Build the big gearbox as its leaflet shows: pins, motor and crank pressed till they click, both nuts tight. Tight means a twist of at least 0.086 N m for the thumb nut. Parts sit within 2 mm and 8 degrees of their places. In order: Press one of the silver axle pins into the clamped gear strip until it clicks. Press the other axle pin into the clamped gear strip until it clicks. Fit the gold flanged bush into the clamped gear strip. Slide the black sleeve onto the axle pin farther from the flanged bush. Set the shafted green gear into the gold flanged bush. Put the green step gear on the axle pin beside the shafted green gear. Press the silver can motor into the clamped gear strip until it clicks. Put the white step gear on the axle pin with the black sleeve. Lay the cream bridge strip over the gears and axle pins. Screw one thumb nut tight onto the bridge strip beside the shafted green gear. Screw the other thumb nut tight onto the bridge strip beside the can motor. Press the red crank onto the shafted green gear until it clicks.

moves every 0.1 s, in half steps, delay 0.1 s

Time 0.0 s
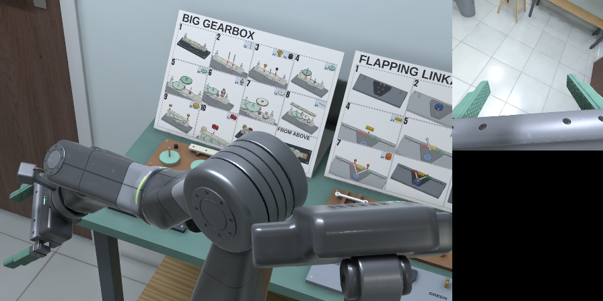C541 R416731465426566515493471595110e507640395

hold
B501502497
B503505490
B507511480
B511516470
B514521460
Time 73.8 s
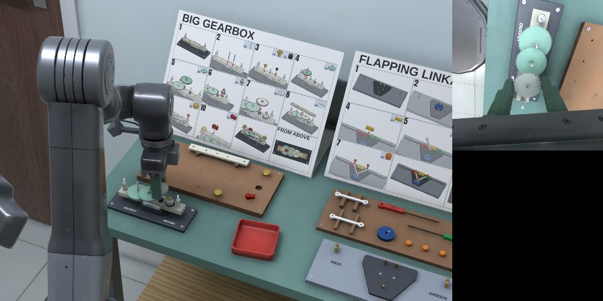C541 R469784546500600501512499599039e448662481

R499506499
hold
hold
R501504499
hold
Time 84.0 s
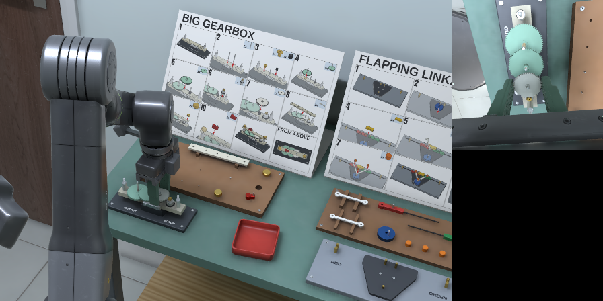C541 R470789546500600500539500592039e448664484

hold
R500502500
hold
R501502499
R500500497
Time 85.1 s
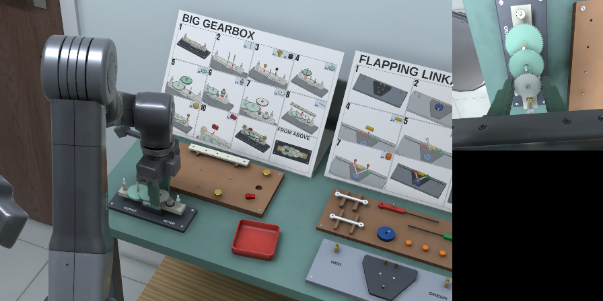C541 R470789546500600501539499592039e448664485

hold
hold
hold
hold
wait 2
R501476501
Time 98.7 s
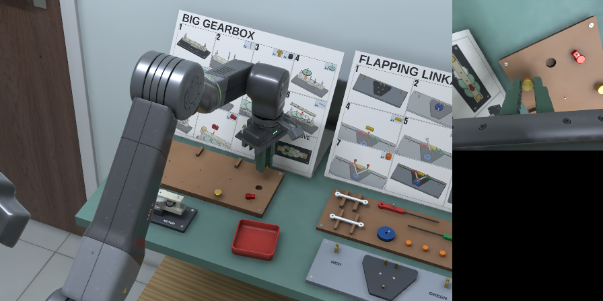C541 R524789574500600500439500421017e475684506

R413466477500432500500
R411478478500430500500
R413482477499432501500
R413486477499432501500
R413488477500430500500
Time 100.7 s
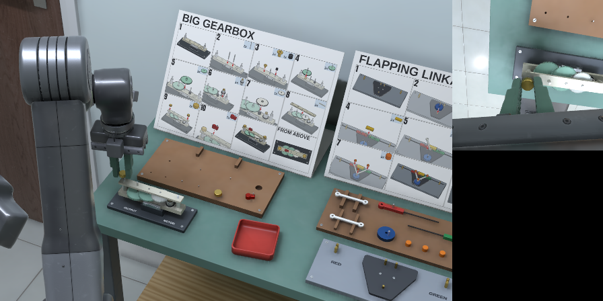C541 R449781555500600500599500484017e440664483

hold
R501500499
R503500497
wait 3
R501504499
R501508499
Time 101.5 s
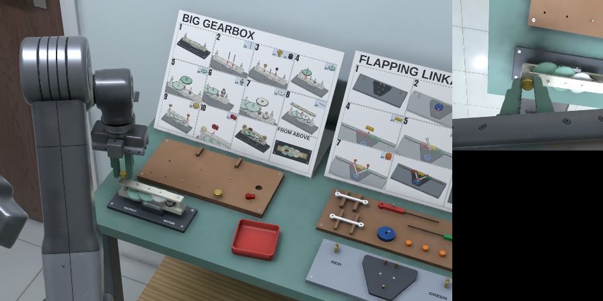C541 R450782555500600500599500484017e440664484

R500508497
R499506499500500500500
hold
hold
hold
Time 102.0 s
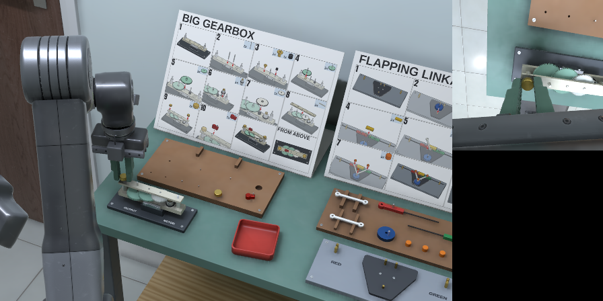C541 R449784555500600500599500484017e440664485

R501502499
R501504499500508500500
R500504497500550500500
R500502497500594500500
R499502499500612500500
R499502499500616500500
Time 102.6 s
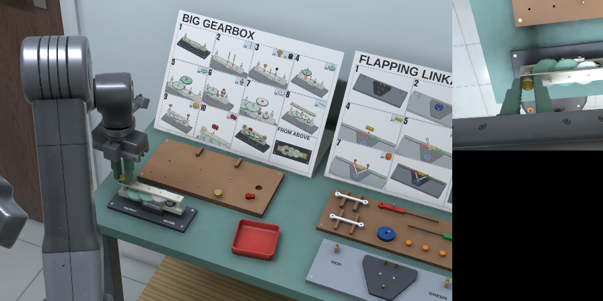C541 R449784555500600500581500441017e440664485

R500502500500616500500
R500502500500618500500
R501502499500618500500
R501502499500616500500
R501502499500616500500
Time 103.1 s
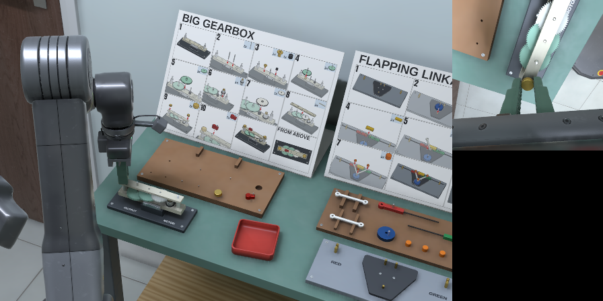C541 R449784555500600500494500400017e440665486

R501502499500618500500
R501502499500618500500
R501502499500618500500
R501502499500618500500
R501502499501618499500
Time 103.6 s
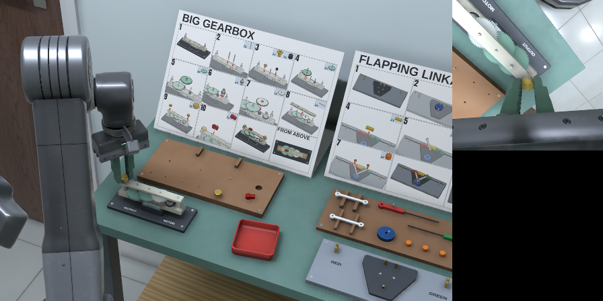C541 R449784555500600500404500471017e440665486

R501502499501616499500
R501502499500616500500
R500502497500618500500
R500502497500618500500
R500502497500618500500
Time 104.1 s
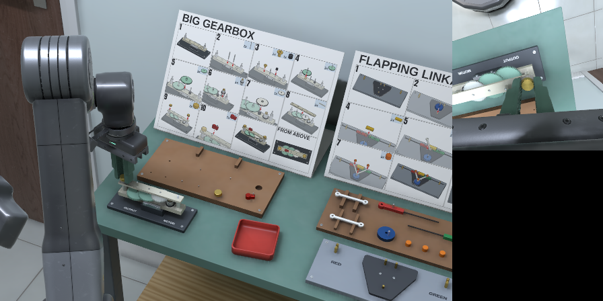C541 R450784555500600500432500573017e440665486

R500500497500618500500
R500500497500616500500
R500500497501616499500
R500500497501616499500
R500500497500616500500
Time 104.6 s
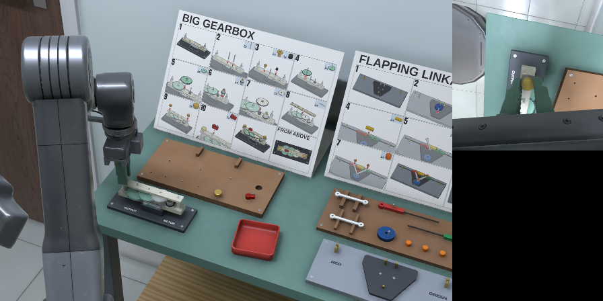C541 R450784555500600500535500594017e440665485

R500500497501616501500
R500500497501608501500
R500500497500568500500
hold
hold
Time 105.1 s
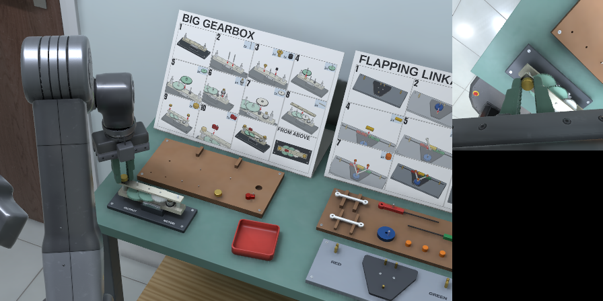C541 R450784555500600500594500535017e440665485

R500500497500500500500
R500500497500500500510
R500500497500500500507
hold
hold
R500498500500492500500
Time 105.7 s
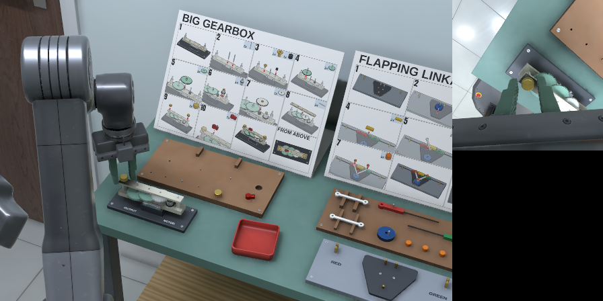C541 R450784555500600500594500535027e440665485

R500498500500450500500
R500500500500406500500
R501500499500388500500
R501498499500386500500
R500498497500384500500
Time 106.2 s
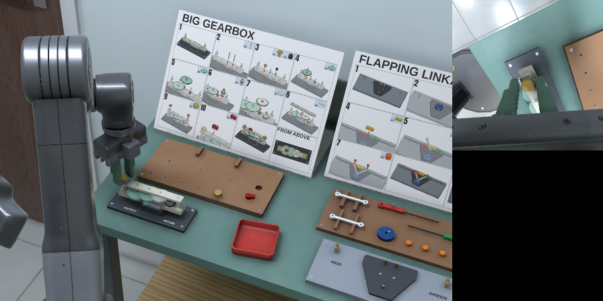C541 R450785555500600500549500587024e440665486

R500498497500384500500
R501498499500384500500
R501498499500384500500
R500500500500384500500
R500500497500384500500
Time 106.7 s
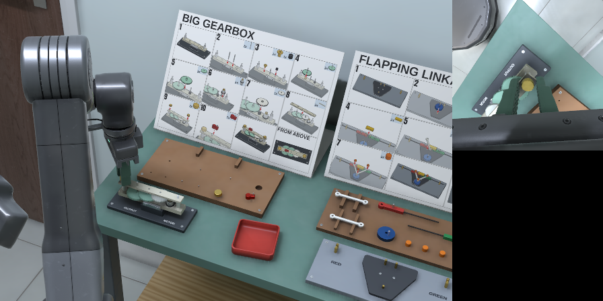C541 R450784555500600500444500583024e440665486

R500498497500384500500
R500498497500384500500
R501498499500384500500
R501500499500384500500
R501498499500386500500
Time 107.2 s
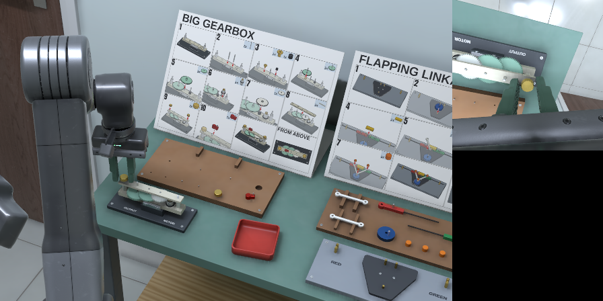C541 R450784555500600500401500487024e440665485

R500498497499386499500
R500498497499384499500
R499500499500384500500
R500500500500384500500
R501498499500384500500
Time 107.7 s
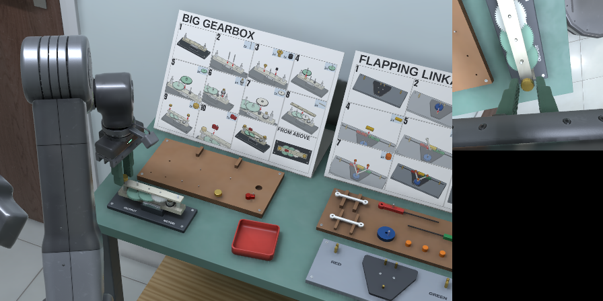C541 R449784555500600500457500410024e440665486

R500498497500384500500
R500498497500384500500
R501500499500384500500
R501500499500384500500
R500498497500384500500
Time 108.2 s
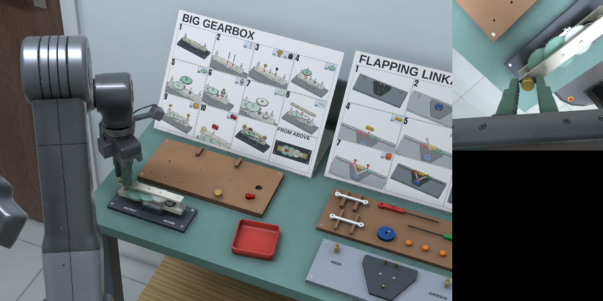C541 R450784555500600500562500422024e440665486

R500498497500392500476
R501498499500434500500
R501498499500478500500
hold
hold
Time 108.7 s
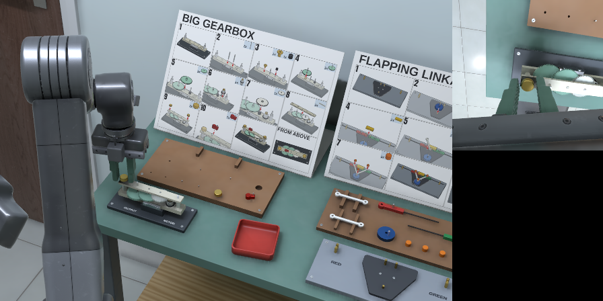C541 R450784555500600500599500484017e440665486

hold
R500500497500508500500
R500500497501550501500
R500500497501594501500
R500500497500612500500
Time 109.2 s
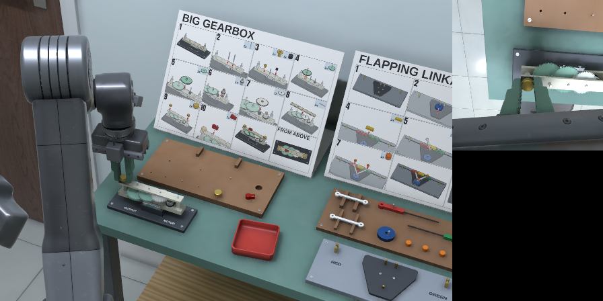C541 R450784555500600500591500459017e440665485

R500500497500614500500
R500500497500616500500
R500500497500616500500
R500498497500616500500
R500498497501616501500
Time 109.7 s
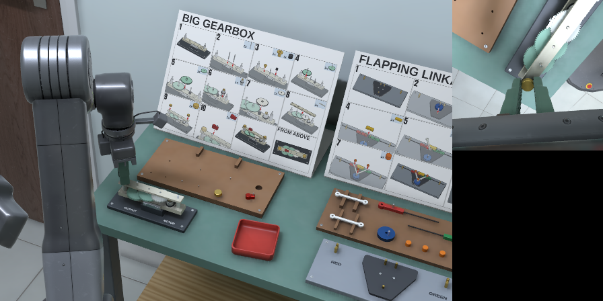C541 R450784555500600500504500400017e440665486

R500498497501616501500
R500498497500616500500
R500498497500616500500
R500498497500616500500
R500498497500616500500
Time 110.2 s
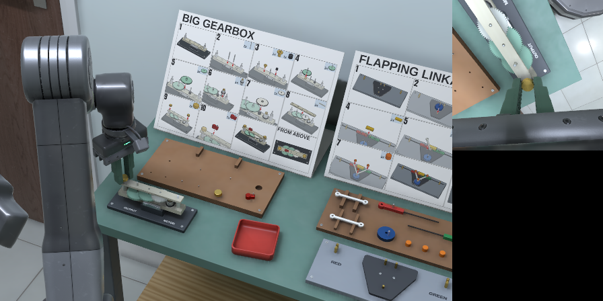C541 R450784555500600500412500452017e440665486

R500498497500616500500
R500498497500616500500
R500498497500616500500
R500498497500616500500
R500498497500616500500
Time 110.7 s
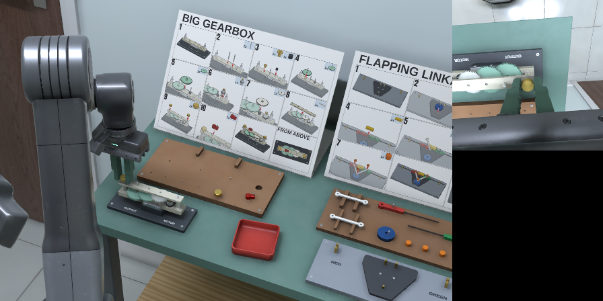C541 R450784555500600500418500557017e440665486

R500498497500616500500
R500498497500616500500
R500498497500616500500
R500498497500616500500
R500498497500616500500
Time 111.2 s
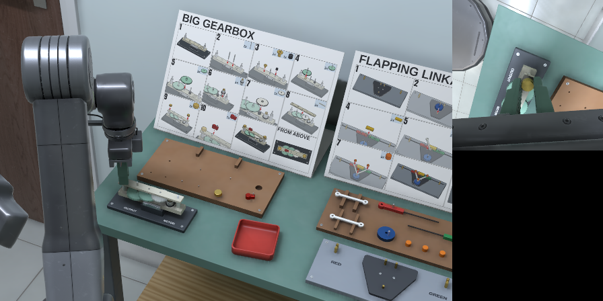C541 R450785555500600500515500599017e440665486

R500498497500616500500
R500498497500616500500
R500498497500608500500
R500498497500566500500
R500498497500522500500
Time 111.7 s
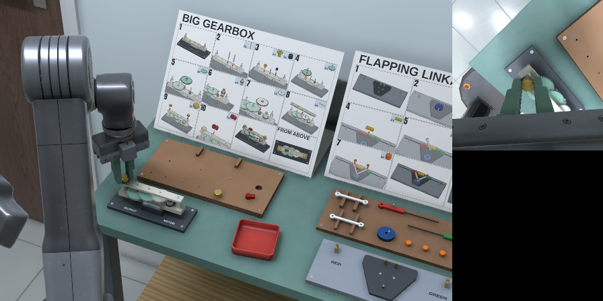C541 R450785555500600500592500538017e440665486

hold
hold
R500498497500500500510
R500498497500500500507
hold
hold
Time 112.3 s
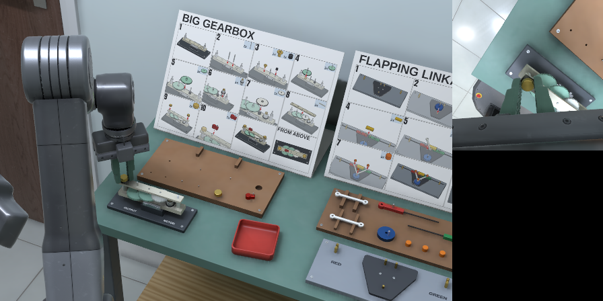C541 R450785555500600500594500534027e440665486

R501498499500492500500
R500498500500450500500
R500500500500406500500
R501500499500388500500
R500498497500386500500
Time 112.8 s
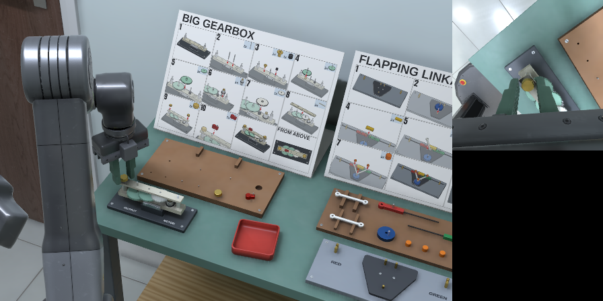C541 R449785555500600500567500574024e440665486

R500498497500384500500
R500498497500384500500
R501500499500384500500
R501498499500384500500
R501498499500384500500
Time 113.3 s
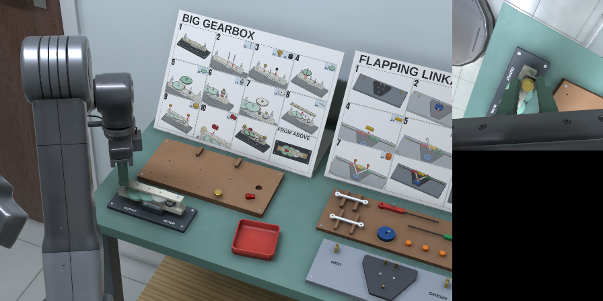C541 R449785555500600500474500597024e440665486

R500498497500384500500
R500500497500384500500
R500498497500384500500
R501498499500384500500
R501498499500384500500
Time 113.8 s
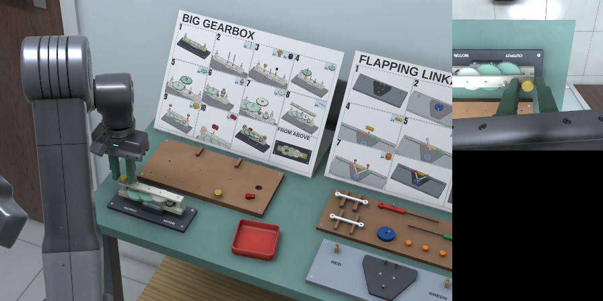C541 R449784555500600500402500520024e440665485

R500500500500384500500
R500500497500384500500
R500498497500384500500
R501498499500386500500
R501498499500386500500
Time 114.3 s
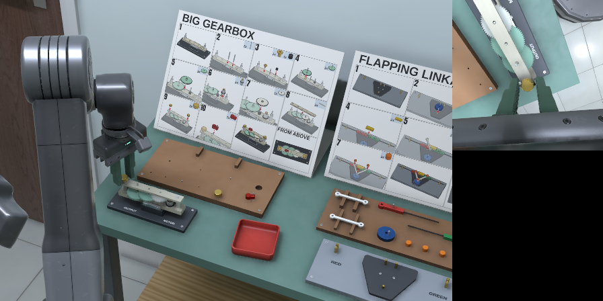C541 R449784555500600500448500415024e440665486

R500498497500384500500
R500498497500384500500
R501500499500384500500
R500500500500384500500
R499498499500384500500
